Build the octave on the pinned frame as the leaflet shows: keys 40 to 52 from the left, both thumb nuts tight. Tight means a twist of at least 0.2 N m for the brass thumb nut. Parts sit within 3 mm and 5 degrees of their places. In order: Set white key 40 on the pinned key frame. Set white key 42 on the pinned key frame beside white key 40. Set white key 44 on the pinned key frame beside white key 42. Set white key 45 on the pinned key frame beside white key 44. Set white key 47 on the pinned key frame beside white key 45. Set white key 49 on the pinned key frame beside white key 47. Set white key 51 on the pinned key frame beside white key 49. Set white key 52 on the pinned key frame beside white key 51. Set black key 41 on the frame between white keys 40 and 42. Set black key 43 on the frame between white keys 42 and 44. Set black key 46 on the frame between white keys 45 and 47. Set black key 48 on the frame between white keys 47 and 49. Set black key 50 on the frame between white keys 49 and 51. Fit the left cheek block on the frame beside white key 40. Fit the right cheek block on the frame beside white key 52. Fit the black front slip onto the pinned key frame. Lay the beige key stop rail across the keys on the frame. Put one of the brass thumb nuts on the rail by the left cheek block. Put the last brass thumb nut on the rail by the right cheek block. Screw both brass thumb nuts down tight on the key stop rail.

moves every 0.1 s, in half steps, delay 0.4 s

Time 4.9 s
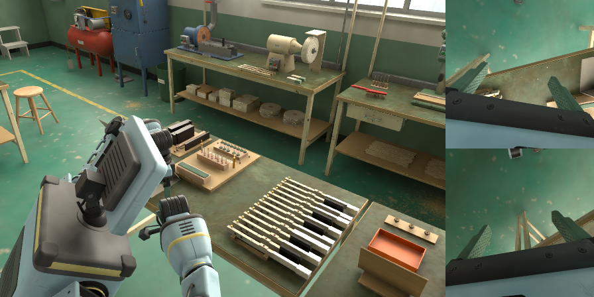C530 R472706430500600500463500593110e495664357 L449701513499600500463500593110e400665568

hold
R500494500e509514507 L500494500e508508503
R500482500e523530520 L498480500e519514505
R500466500e528532529 L500466500e526508504
R500452500500500498500e523522532 L500452500500500498500e524496500
R500444500e517512535 L500444500e523490496
R498452500e510502526 L498452500e517486497
R500458500e505494521 L500458500e513482496
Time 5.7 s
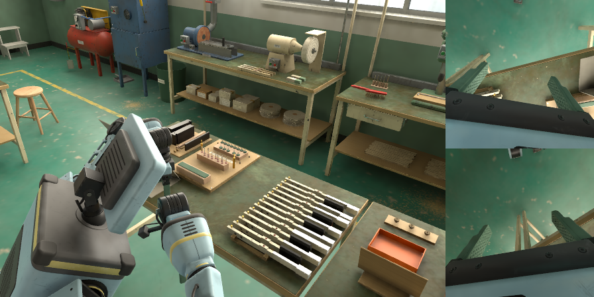C530 R471704430500600500463500593110e497667359 L449699513499600500463500593110e401667568

R500464500e503492517 L500462500e511482496
R500468500e500488512 L500466500e511484496
R500468500e495476503 L500468500e509482495
R502476500e493472495 L502478500500500502500e502480498
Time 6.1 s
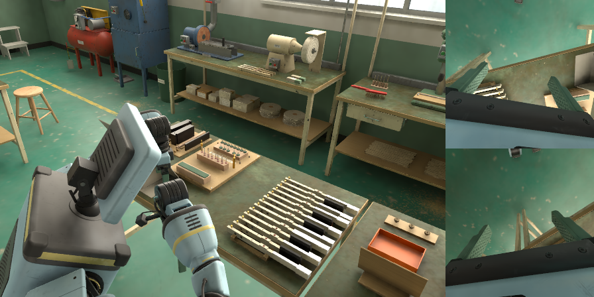C530 R471693430501600500463500593110e501670366 L449688513500600500463500593110e406665568

R502492500500500502500 L502494500
hold
hold
hold
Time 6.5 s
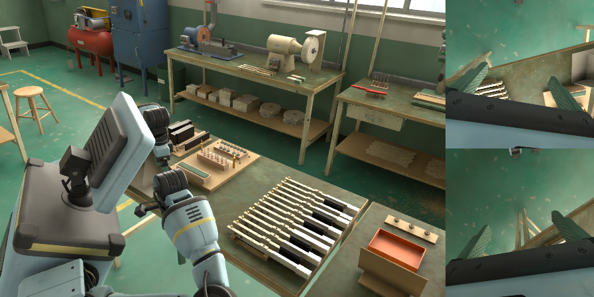C530 R471685430501600500463500593110e501667368 L449679513500600500463500593110e408661567

hold
hold
B500502505
B499505513
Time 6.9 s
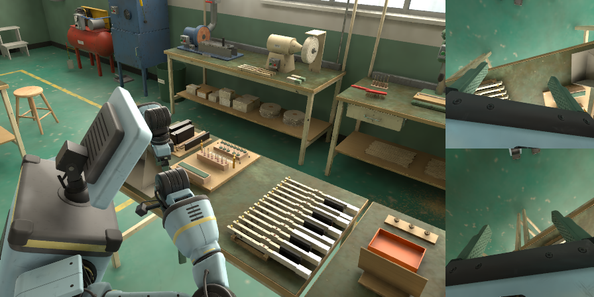C530 R472685430500600500463500593110e500665367 L449680513499600500463500593110e408660567

L500500502 B498509522
B498513530
B497516539
B496519548
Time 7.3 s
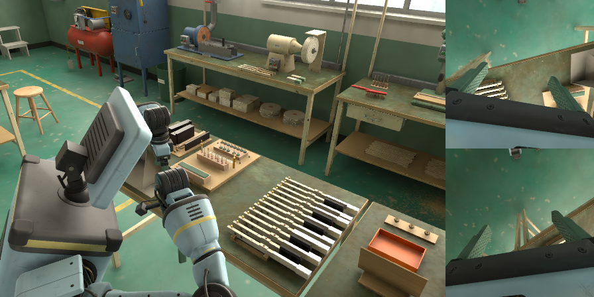C530 R472685430500600500462500593110e500665368 L449679513499600500463500593110e407660567

B495522555
B495525561
B494527567
B493529572
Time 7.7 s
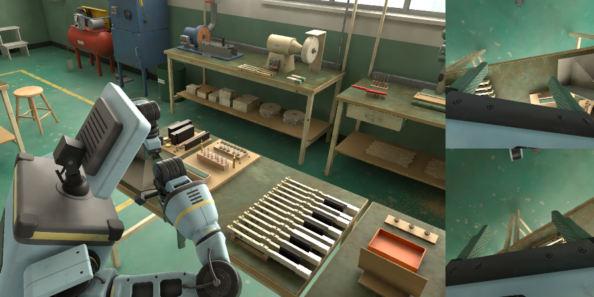C530 R468685445500600500453500588110e502665383 L436679525499600500453500589110e393660573

B493530576
B493531579
B492533582
B492533582
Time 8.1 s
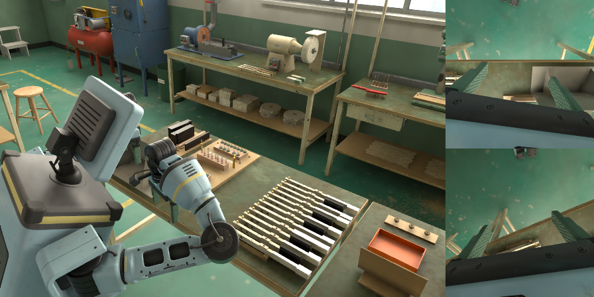C530 R458685467500600500439500579110e502665414 L415679541499600500440500580110e360660582

B492533582
B492533581
B492532579
B493530576
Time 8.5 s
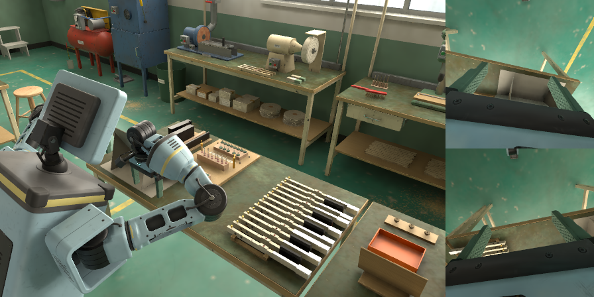C530 R436685499500600500420500561110e494665454 L374679558499600500421500561110e317660584

B494528572
B494527567
B494525562
B495522555
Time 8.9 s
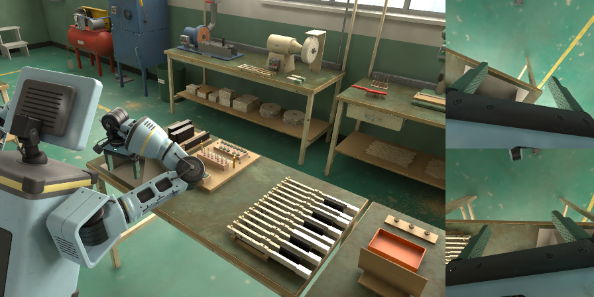C530 R409685521500600500408500540110e476665493 L334679564500600500408500540110e272660575

B496519547
B497516539
B498512531
B499509522
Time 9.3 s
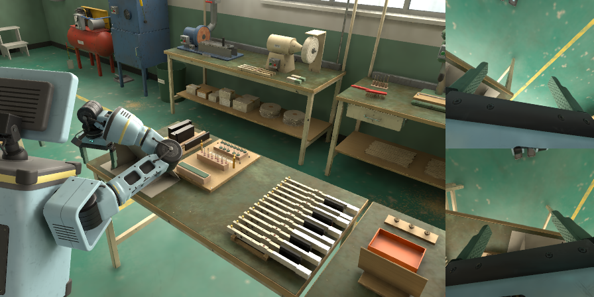C530 R383685534500600500402500521110e454665520 L302679562500600500402500522110e238660560

B499505513
B500502505
B505503504
B513506507
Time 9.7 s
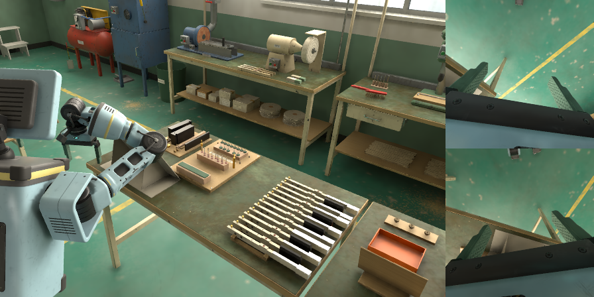C530 R368685539500600500400500510110e438665535 L284679558500600500401500511110e219660547

B521510511
B529514516
B536519520
B542522524
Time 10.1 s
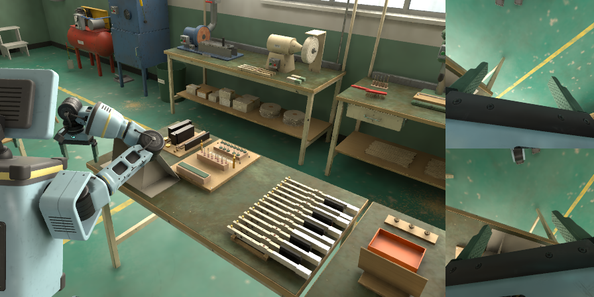C530 R366685541500600500400500508110e434665538 L281679557500600500400500509110e215660545

B547525527
B552527530
B556529532
B560531533
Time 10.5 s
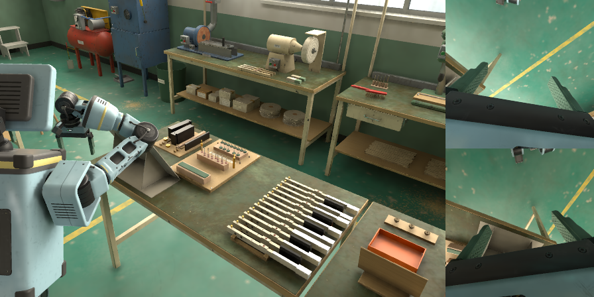C530 R357685554500600500400500504110e426665555 L273679567500600500400500504110e206660552

B562532534
B562533535
B562533536
B561532535
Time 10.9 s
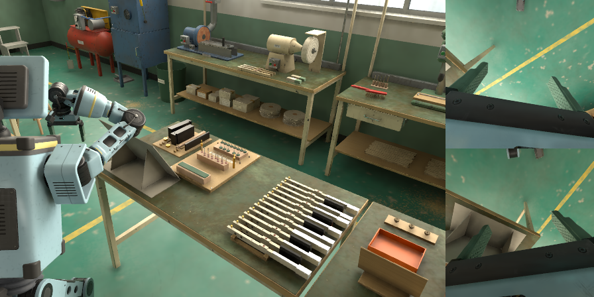C530 R336685583500600500400500494110e407665586 L250679588500600500400500494110e188660564

B559531534
B556529532
B553527530
B548525527
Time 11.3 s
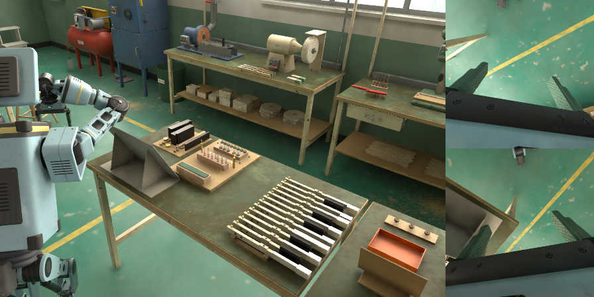C530 R310685611500600500401500483110e381665622 L224679607500600499401500484110e166660577

B542522524
B536518520
B529514516
L504498499500500500500 B521511512
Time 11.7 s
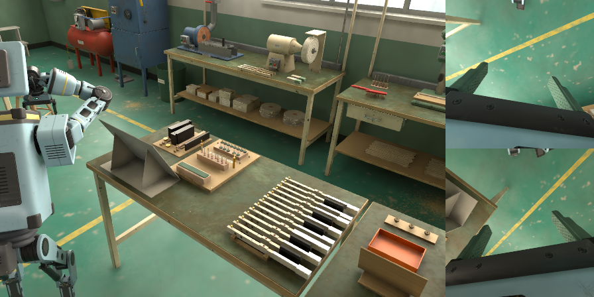C530 R288685632500600500403500475110e353665652 L203679620500600499403500476110e144660586

B514507508
hold
L503498496 B502501500
B504501497
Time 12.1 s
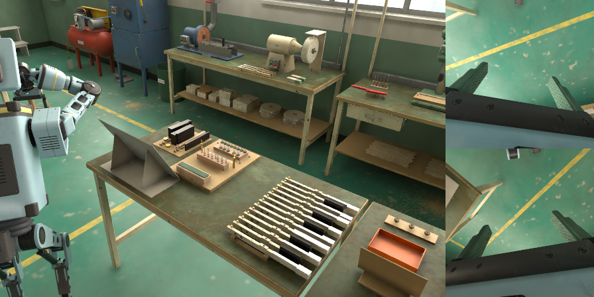C530 R269685646500600500405500469110e334665670 L185680629500600499405500470110e129660591

B508501494
B512502492
B516503490
B520504487
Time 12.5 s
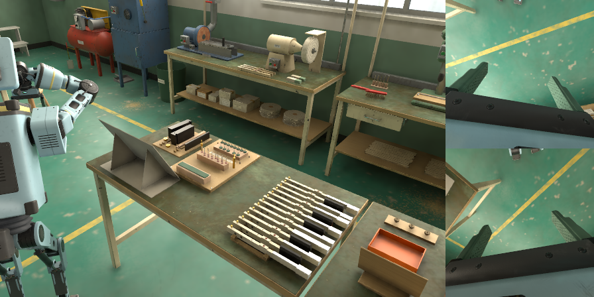C530 R266685649500600500405500468110e329665674 L182679630500600499405500468110e126660592

B523504484
B526505482
B529505480
B533506478
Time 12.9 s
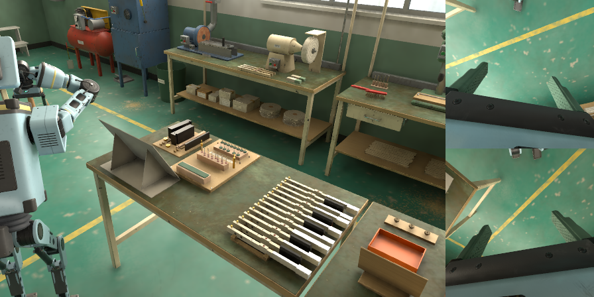C530 R265685653500600500405500470110e330665676 L181679636500600499405500470110e124660599

B536506476
B539507474
B542507471
B545508469
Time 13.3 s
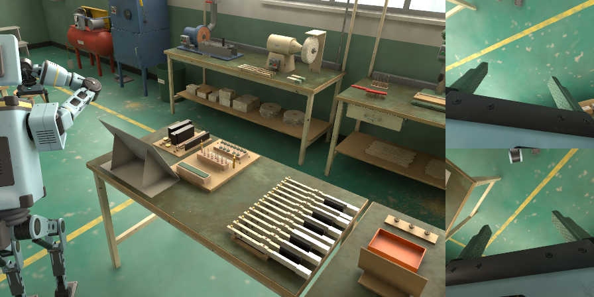C530 R265685663500600500403500476110e331665682 L180679652500600499403500476110e121660616

B548508467
B551508466
B553509464
B555509462
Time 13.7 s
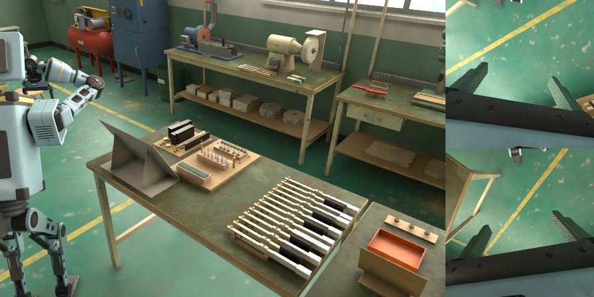C530 R266685678500600500401500484110e332665692 L180679674500600499401500484110e119660642

B558509460
B561509459
B563510457
B565510456
